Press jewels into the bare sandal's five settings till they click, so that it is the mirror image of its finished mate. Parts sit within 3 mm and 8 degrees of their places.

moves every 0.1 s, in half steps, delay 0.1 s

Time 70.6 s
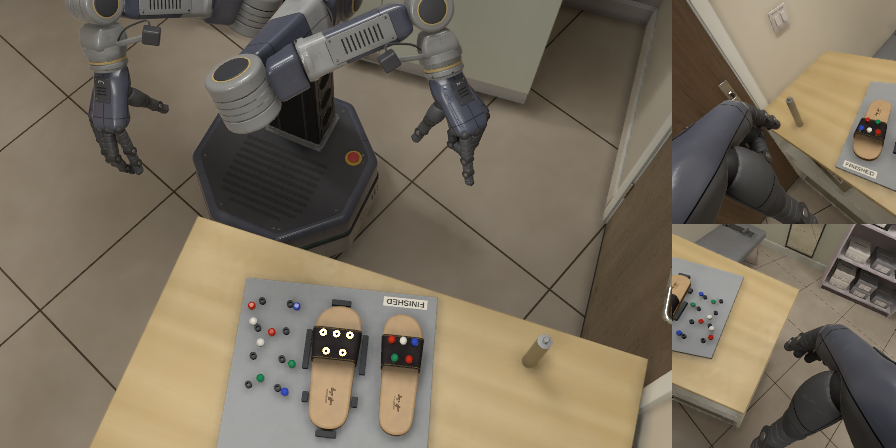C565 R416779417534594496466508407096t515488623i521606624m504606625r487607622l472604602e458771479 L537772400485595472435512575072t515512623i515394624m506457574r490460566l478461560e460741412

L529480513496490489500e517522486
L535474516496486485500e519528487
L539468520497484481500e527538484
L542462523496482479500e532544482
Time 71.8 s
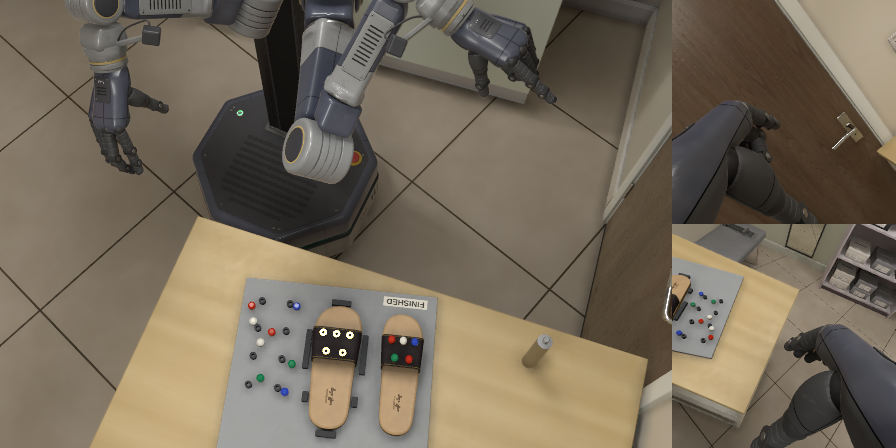C565 R416779417534594496466508407096t515488623i521606624m504606625r487607622l472604602e458771479 L563745412549583472433556549072t515512623i515394624m506457574r490460566l478461560e487770404

L494456493504496462500e572572526
L486458483500500465500e574568531
L474462471496506470500e574558535
L462466459489514475500e572548539
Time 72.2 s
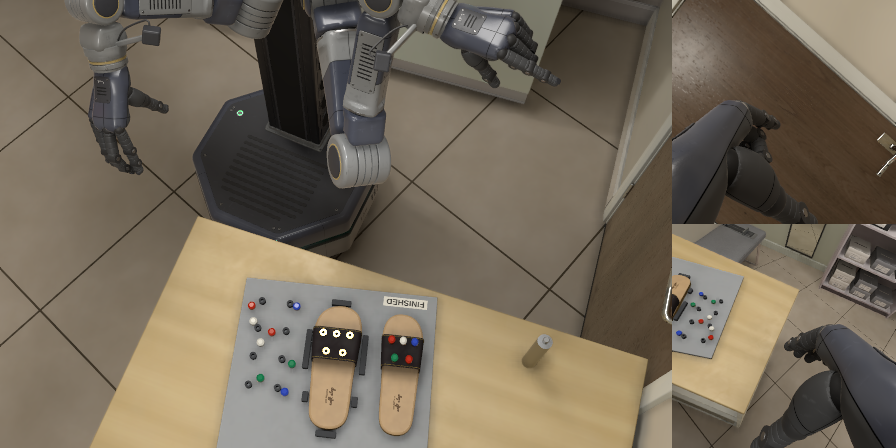C565 R416779417534594496466508407096t515488623i521606624m504606625r487607622l472604602e458771479 L561733408572565474452573548072t515512623i515394624m506457574r490460566l478461560e507789411

L451468447482520481500e570538540
L437474439476528489500e568526539
L427482434475534497500e568516539
L418494435478538505500e566508538
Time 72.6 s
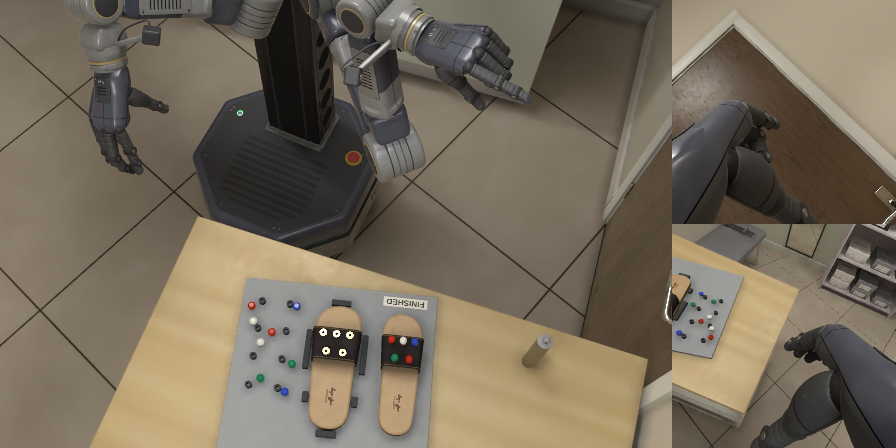C565 R416779417534594496466508407096t515488623i521606624m504606625r487607622l472604602e458771479 L550728395572553455466583545072t515512623i515394624m506457574r490460566l478461560e519794417

L414512437482540512500e563504541
L416532443489538519500e558504541
L420552449497536527500e554502542
L424572455503534532500e549504546
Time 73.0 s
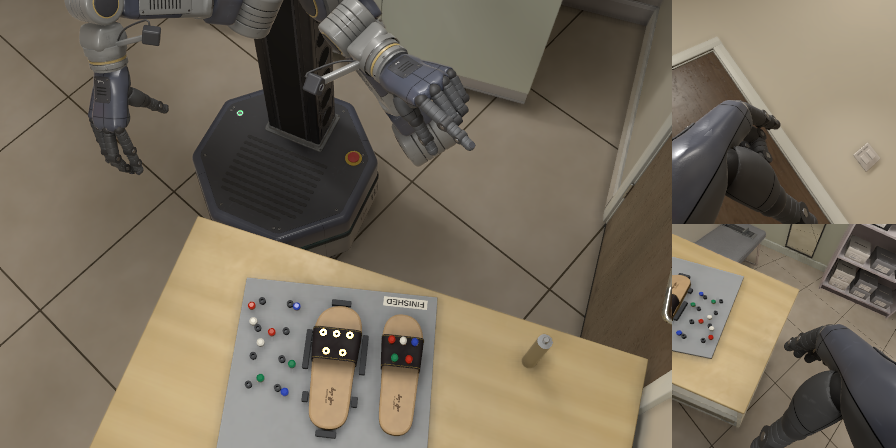C565 R416779417534594496466508406096t515488623i521606624m504606625r487607622l472604602e458771479 L531733380550554432470584545072t515512623i515394624m506457574r490460566l478461560e533796426

L428588461508528536500e544506548
L432600470513522539500e537506545
L440608477517516540500e529510542
L444612484517512540500e521514540
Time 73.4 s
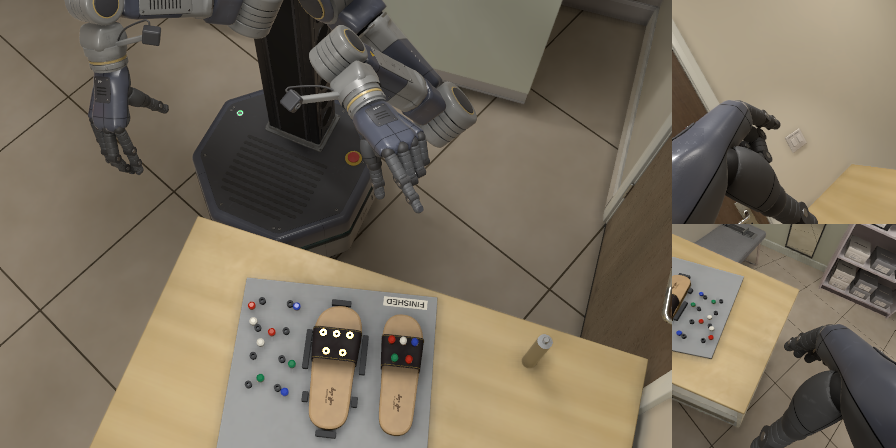C565 R416779417534594496466508406096t515488623i521606624m504606625r487607622l472604602e458771479 L514755371520569430458570557072t515512623i515394624m506457574r490460566l478461560e542797436

L447610491518508539500e514516537
L448606499517504536500e506518531
L448600503515502535500e501518527
L450596508516500533500e500518524
